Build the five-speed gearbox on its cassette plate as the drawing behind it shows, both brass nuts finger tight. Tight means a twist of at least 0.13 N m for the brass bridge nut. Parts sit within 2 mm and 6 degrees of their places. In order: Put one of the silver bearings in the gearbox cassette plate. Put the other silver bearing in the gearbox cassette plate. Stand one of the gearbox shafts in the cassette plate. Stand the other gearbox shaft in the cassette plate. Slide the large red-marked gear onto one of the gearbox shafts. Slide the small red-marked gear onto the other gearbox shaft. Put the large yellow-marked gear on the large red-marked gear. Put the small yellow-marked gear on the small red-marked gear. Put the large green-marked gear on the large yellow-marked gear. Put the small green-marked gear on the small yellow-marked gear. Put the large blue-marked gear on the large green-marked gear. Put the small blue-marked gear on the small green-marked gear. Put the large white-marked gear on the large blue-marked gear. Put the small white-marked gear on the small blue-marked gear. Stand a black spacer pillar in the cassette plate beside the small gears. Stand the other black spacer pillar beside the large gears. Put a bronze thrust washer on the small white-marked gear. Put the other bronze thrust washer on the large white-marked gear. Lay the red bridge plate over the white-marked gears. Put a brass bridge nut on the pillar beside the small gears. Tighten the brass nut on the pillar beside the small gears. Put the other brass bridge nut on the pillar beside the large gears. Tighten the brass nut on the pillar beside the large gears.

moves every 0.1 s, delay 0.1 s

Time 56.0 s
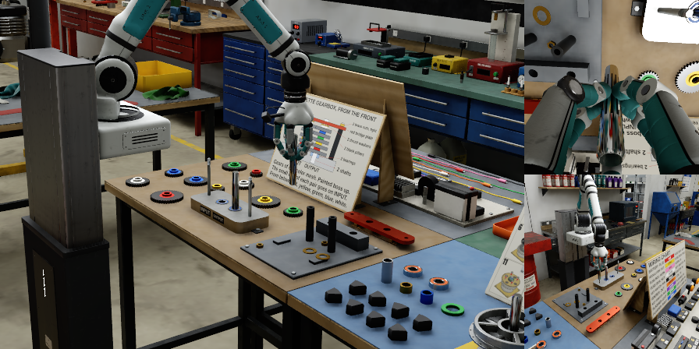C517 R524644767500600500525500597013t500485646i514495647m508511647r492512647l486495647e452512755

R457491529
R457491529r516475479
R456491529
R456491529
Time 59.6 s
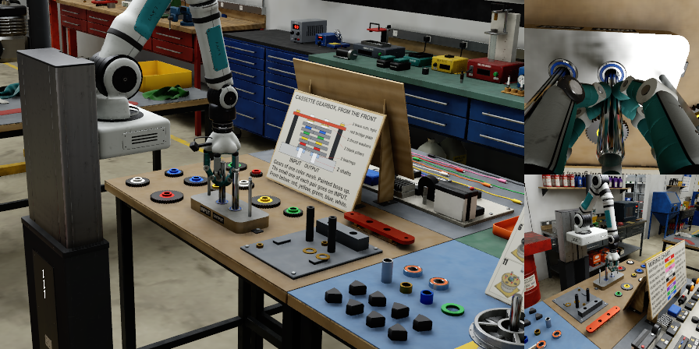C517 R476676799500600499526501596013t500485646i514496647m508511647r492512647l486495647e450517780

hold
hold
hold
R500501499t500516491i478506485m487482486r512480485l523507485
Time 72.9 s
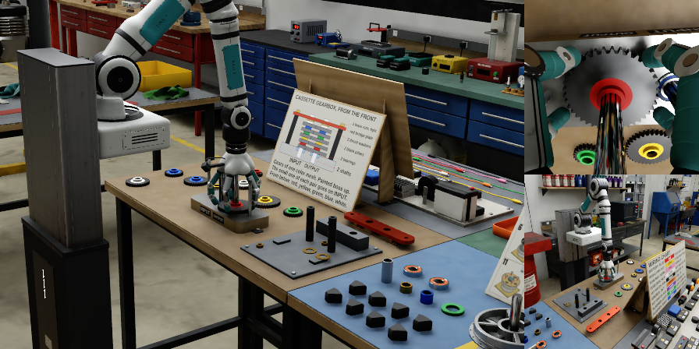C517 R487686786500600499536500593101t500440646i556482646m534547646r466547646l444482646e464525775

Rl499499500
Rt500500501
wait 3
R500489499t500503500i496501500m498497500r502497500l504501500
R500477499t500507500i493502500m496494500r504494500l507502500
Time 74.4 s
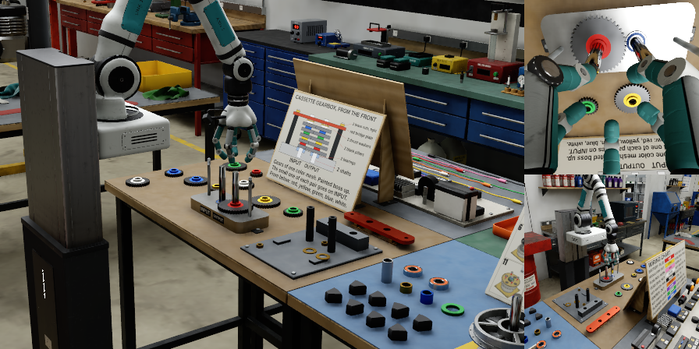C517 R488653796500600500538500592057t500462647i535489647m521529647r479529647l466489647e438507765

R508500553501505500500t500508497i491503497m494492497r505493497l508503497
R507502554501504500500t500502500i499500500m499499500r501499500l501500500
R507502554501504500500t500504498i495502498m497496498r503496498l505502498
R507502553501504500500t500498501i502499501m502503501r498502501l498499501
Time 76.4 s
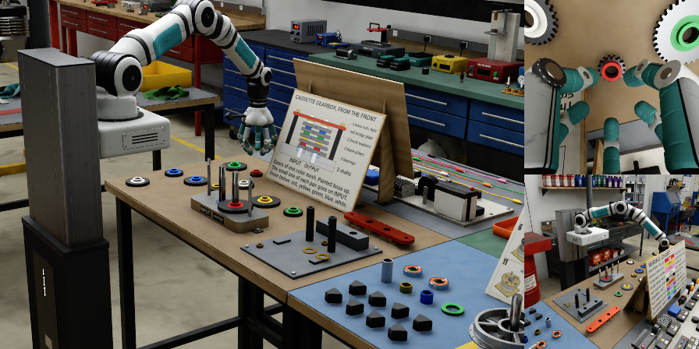C517 R500679891499600499561501579052t500466646i532489646m520528647r480527647l468489646e454558819

R500511498
R500505498
R500501499
hold
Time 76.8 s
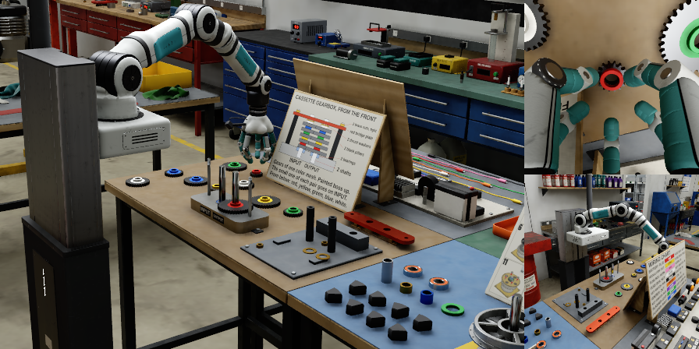C517 R500684891500600500561500579052t500466646i532489646m520528647r480527647l468489646e455563820

hold
hold
R499507498500506500500
R499515498500511500500
R499522498500508500500
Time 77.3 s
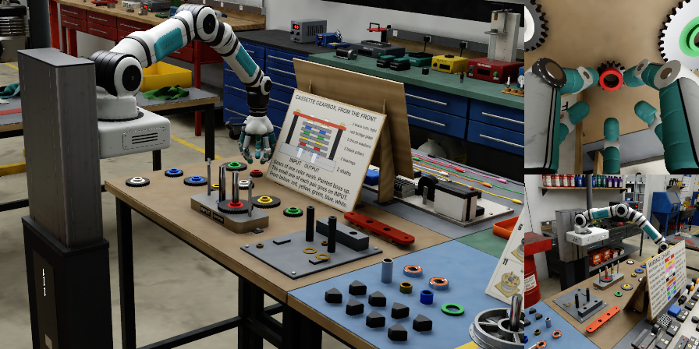C517 R500686891500600500564500577052t500466646i532489646m520528647r480527647l468489646e455564820

R499524498501504500500
R499521498
R500514498
R500507499
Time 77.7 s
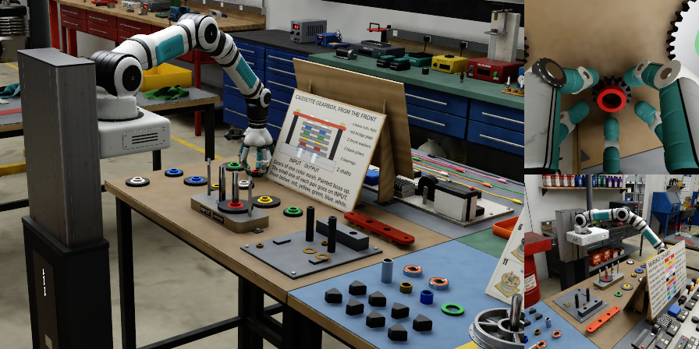C517 R500696891499600500570500571052t500466646i532489646m520528647r480527647l468489646e456571822

hold
hold
Rt500503500i498501500m498498500r502499500l502501500
Rt500505500i496502500m497497500r503497500l504501500
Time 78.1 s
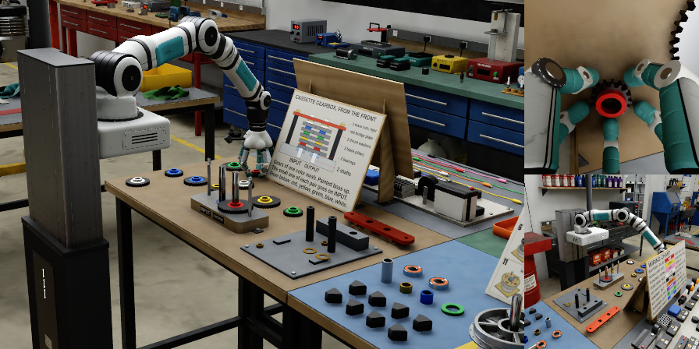C517 R500697891500600500570500571051t500466646i532489646m520526646r480526646l468489646e456572822

Rm497497500
Rt500505500i496501500m497497500r503497500l504501500
Rt500505500i496501500m497497500r503497500l504502500
Rt500505500i496501500m497496500r503497500
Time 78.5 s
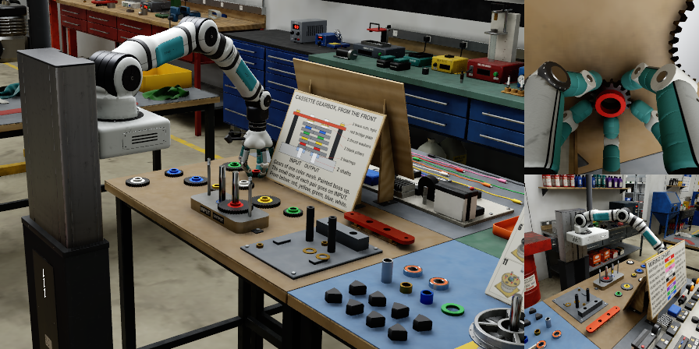C517 R500697891500600500570500571042t500471647i527491646m517523646r483523646l473491646e456572822

Rt500505500i496501500r503497500l504502500
Rt500505500i496501500m497496500r502497500l504501500
R500502498t500504498i495502498m497495498r503495498l505501498
Rt500514493i481506490m488484490r511484490l519506490
Rt500523486i470510480m481474480r518475480l530510480
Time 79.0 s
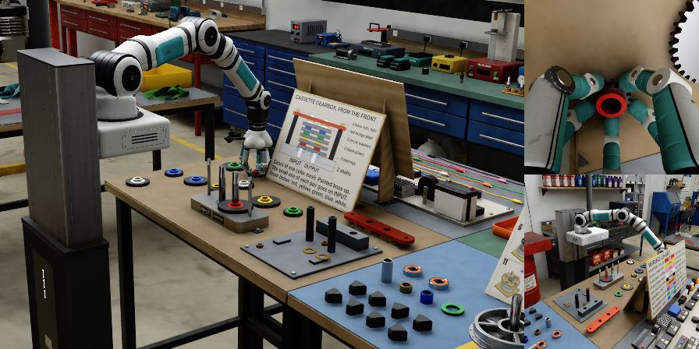C517 R500697891499600500570500571035t500474647i524492647m515521647r485521647l475492647e456572822

Rt500525485i467511477m480472477r520472477l533511477
Ri468510477
Ri468509478l532510478
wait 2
R500495498
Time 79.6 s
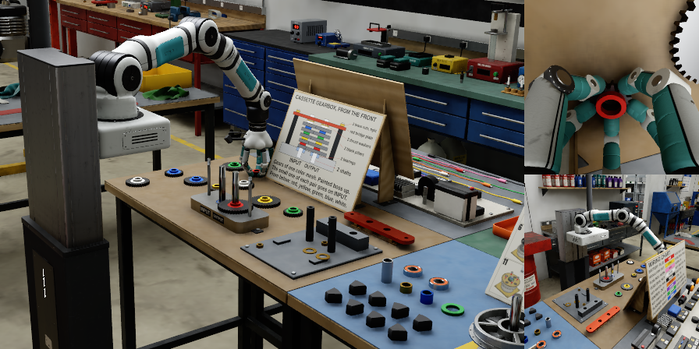C517 R500697891500600500570500571032t500476646i522493645m514519646r486520645l476493645e456572822

R500488498
R500476498
R499465498
R499455498
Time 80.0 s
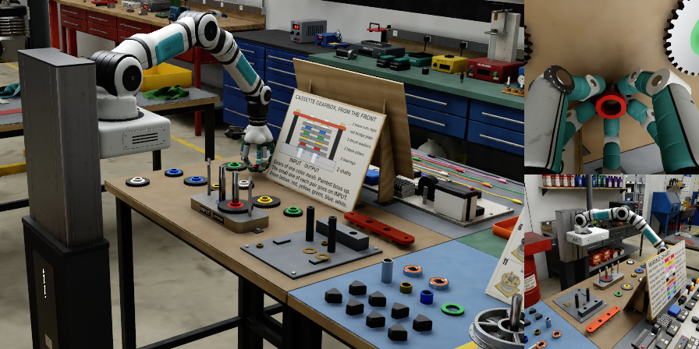C517 R500691891500600500570500571032t500476646i522493645m514519646r486520645l476493645e456568821

R500449499
R500447499
R499450497499500500500
R497458490499499500500
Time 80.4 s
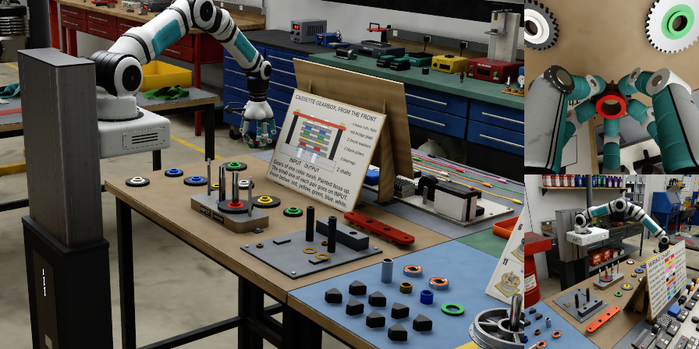C517 R500669891500600500570500571032t500476646i522493645m514519646r486520645l476493645e453554817

R495468481500497500500m479474478r520473478
R492479467500495500500
R489487455500493500500
R487492449500492501500
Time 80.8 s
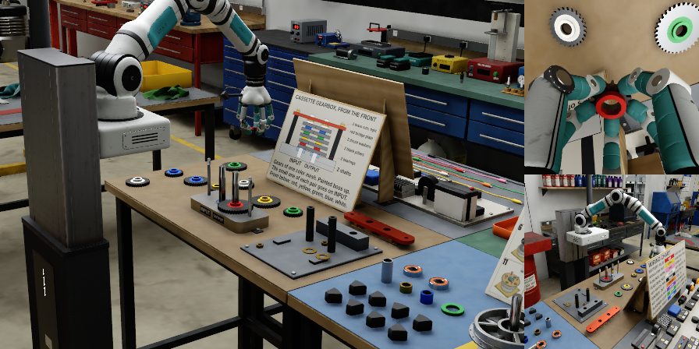C517 R497657880500600500566500575032t500476646i522493645m514519646r486520645l476493645e450540810

R486494449499492501500
R487495449499492500500
R487495449500492500500
R487495448500492500500
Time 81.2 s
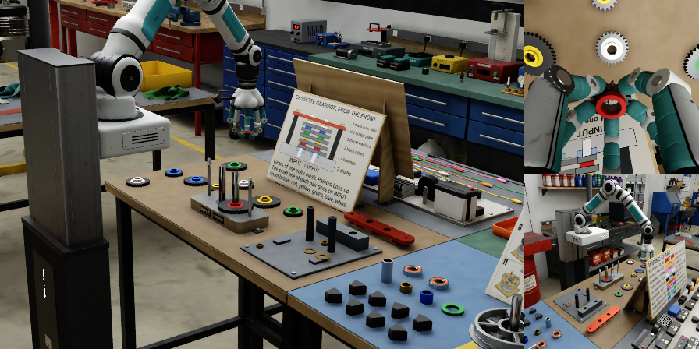C517 R492655858500600500556500583032t500476646i522493645m514519646r486520645l476493645e446525798

R487495448499492500500
R487495449499492500500
R486495449499492500500
R486495449499492500500
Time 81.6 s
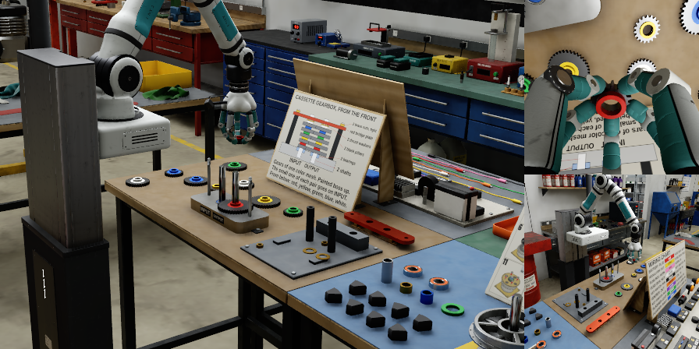C517 R486653836500600500546499589032t500476646i522493645m514519646r486520645l476493645e442515786

R487495449500492501500
R487495448500492501500i468508478
R487496449499492500500
R488501454499492500500
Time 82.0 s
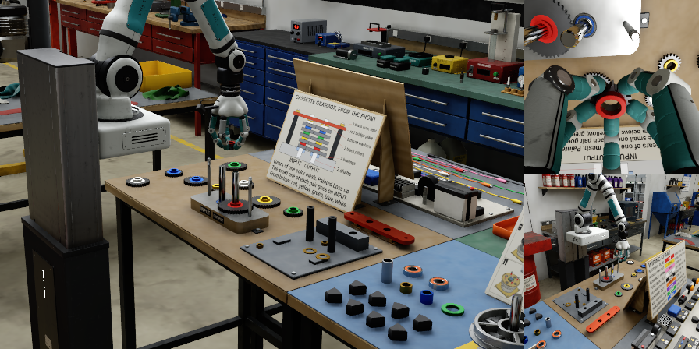C517 R480652814500600501534500594032t500476646i522493645m514519646r486520645l476493645e436508773

R490507462499494500500
R494511475499496500500
R497513488
R499511495
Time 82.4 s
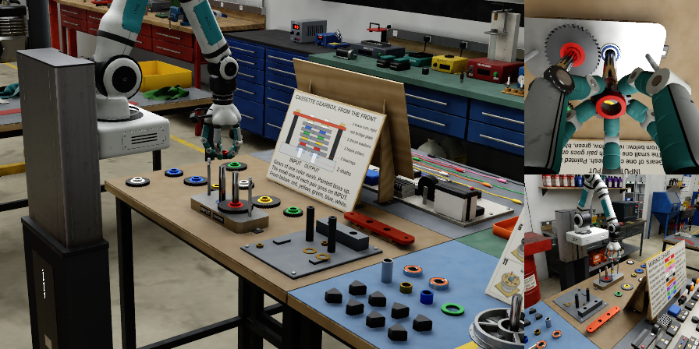C517 R476655800500600500526500597032t500476646i522493645m514519646r486520645l476493645e433506767

R500505497500500500500
R499501498
hold
hold
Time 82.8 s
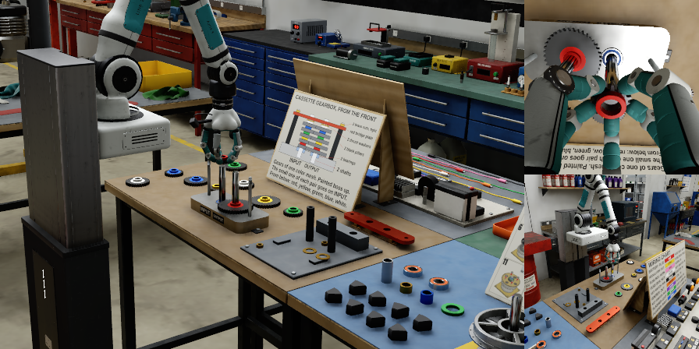C517 R476658799500600500526500597032t500476646i522493645m514519646r486520645l476493645e436507769

hold
R500505498
R499511498
R500513499
R500515499
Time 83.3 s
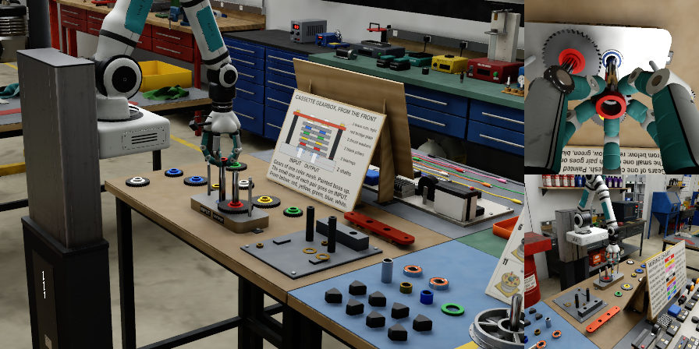C517 R476660799500600500526500597032t500476646i522493645m514519646r486520645l476493645e438508770

R500523499
R499532499
R500538499
R500538498
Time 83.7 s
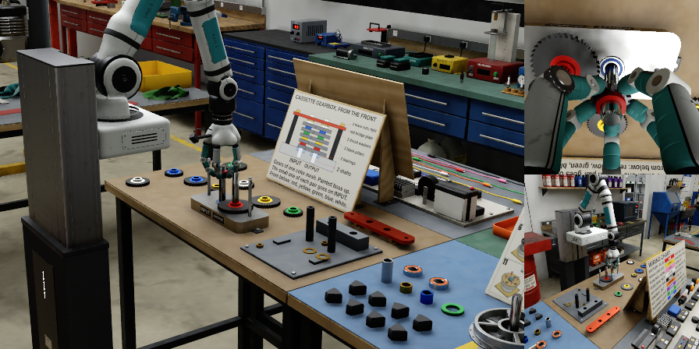C517 R476671799500600499526501597032t500476646i522493645m514519646r486520645l476493645e446514777

R500530498
R499520498
R499510499
hold
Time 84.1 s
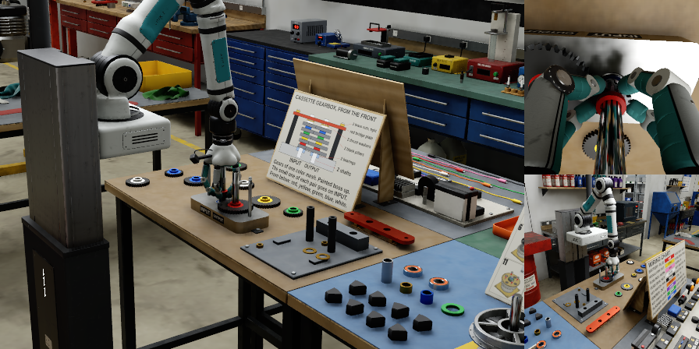C517 R476685799500600499526501597032t500476646i522493645m514519646r486520645l476493645e457523784

hold
Rt500519490i473506484m483478483r517477483l527509483
Rt500507497i489502495m493491495r507491495l511504495
Rt500499500i500501500m500500501r500500501l500500501
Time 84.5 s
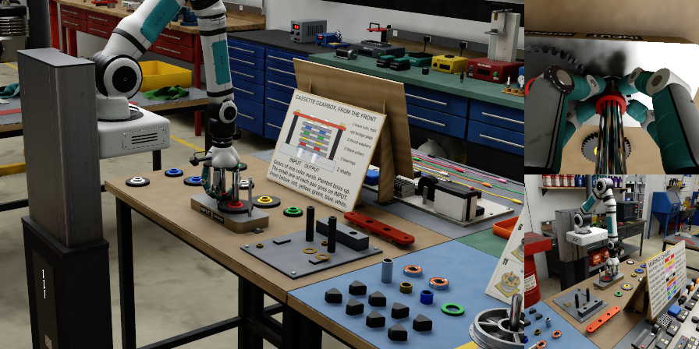C517 R476686799500600500526501597032t500476646i523493645m514519646r486520645l476493645e457524785

Ri500500499m500501500r499500500l499500500
Ri500500499r499500499
Rt500500499m500500499r500500499l499500500
R500500498t500498499i501499500m501501499r499501499l498499500
